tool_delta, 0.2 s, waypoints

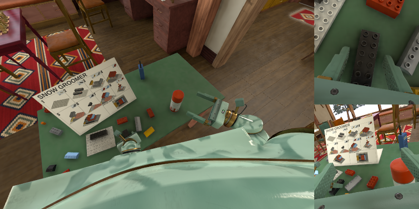R 164 416 233, -85 7 52, 52 8 85, 110. L -173 663 147, -32 81 49, 83 0 56, 57. Base. Camera 686, 0 88 48, 100 0 0

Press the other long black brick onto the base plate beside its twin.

R499500501 L502500497499500501463 B500500499
